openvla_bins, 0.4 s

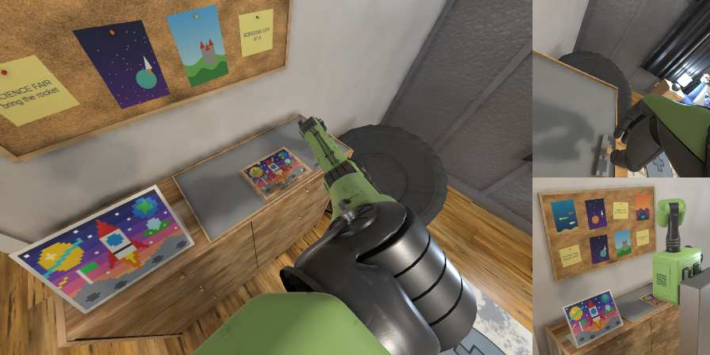R 262 -96 896, 2 62 78, 96 -23 17, 18, tips 15 31 124, 24 63 125, 6 63 126, -10 40 66. Base. Head -40 52. Camera 712, 0 -62 -79

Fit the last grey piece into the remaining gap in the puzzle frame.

127 135 139 130 124 129 47 128 128 128 128 128 128 128 128 128 128 128 128 128 128 128 128 128
